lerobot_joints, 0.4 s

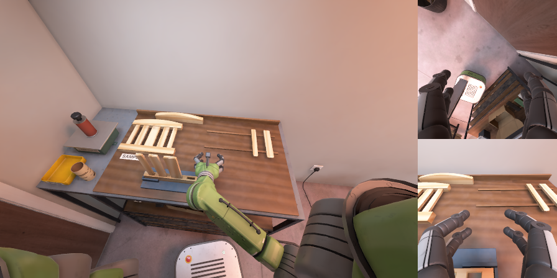R joints -45 -51 69 85 104 87 -54, 471 -72 135, 82 -23 -52, -26 -96 2, 62, tips 19 -39 146, 18 39 146, -18 39 146, -18 -39 146. L joints 97 -5 82 37 116 153 -138, 25 646 161, 0 0 -100, 92 39 0, 126, tips 18 74 147, 18 -74 147, -18 -74 147, -18 74 147. Torso joints 783. Base. Camera 104 -10 744, 62 -10 -78, -15 -99 0
{"right_j1.pos": -44.6, "right_j2.pos": -50.9, "right_j3.pos": 68.5, "right_j4.pos": 85.1, "right_j5.pos": 103.9, "right_j6.pos": 86.6, "right_j7.pos": -53.8, "right_grip.pos": 49, "right_thumb_x.pos": 18.9, "right_thumb_y.pos": -38.8, "right_thumb_z.pos": 146.5, "right_index_x.pos": 18.4, "right_index_y.pos": 38.8, "right_index_z.pos": 146.4, "right_middle_x.pos": -18.4, "right_middle_y.pos": 38.5, "right_middle_z.pos": 146.3, "right_ring_x.pos": -18.4, "right_ring_y.pos": -38.7, "right_ring_z.pos": 146.4, "left_j1.pos": 96.9, "left_j2.pos": -4.6, "left_j3.pos": 81.7, "left_j4.pos": 37.3, "left_j5.pos": 115.8, "left_j6.pos": 152.6, "left_j7.pos": -138.2, "left_grip.pos": 100, "left_thumb_x.pos": 18.4, "left_thumb_y.pos": 74.0, "left_thumb_z.pos": 146.6, "left_index_x.pos": 18.4, "left_index_y.pos": -74.1, "left_index_z.pos": 146.5, "left_middle_x.pos": -18.4, "left_middle_y.pos": -74.1, "left_middle_z.pos": 146.5, "left_ring_x.pos": -18.4, "left_ring_y.pos": 74.1, "left_ring_z.pos": 146.5, "t1.pos": 783.2, "forward.pos": 0.0, "left.pos": 0.0, "turn_left.pos": 0.0}

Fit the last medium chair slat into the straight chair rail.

{"right_j1.pos": -20.9, "right_j2.pos": -33.7, "right_j3.pos": 75.5, "right_j4.pos": 68.0, "right_j5.pos": 129.1, "right_j6.pos": 90.2, "right_j7.pos": -82.2, "right_grip.pos": 49, "right_thumb_x.pos": 18.9, "right_thumb_y.pos": -39.1, "right_thumb_z.pos": 146.5, "right_index_x.pos": 18.4, "right_index_y.pos": 39.1, "right_index_z.pos": 146.4, "right_middle_x.pos": -18.4, "right_middle_y.pos": 38.8, "right_middle_z.pos": 146.3, "right_ring_x.pos": -18.4, "right_ring_y.pos": -39.0, "right_ring_z.pos": 146.4, "left_j1.pos": 96.9, "left_j2.pos": -4.9, "left_j3.pos": 81.8, "left_j4.pos": 37.5, "left_j5.pos": 115.8, "left_j6.pos": 152.6, "left_j7.pos": -138.2, "left_grip.pos": 100, "left_thumb_x.pos": 18.4, "left_thumb_y.pos": 74.0, "left_thumb_z.pos": 146.6, "left_index_x.pos": 18.4, "left_index_y.pos": -74.1, "left_index_z.pos": 146.5, "left_middle_x.pos": -18.4, "left_middle_y.pos": -74.1, "left_middle_z.pos": 146.5, "left_ring_x.pos": -18.4, "left_ring_y.pos": 74.1, "left_ring_z.pos": 146.5, "t1.pos": 783.5, "forward.pos": 0.0, "left.pos": 0.0, "turn_left.pos": 0.0}
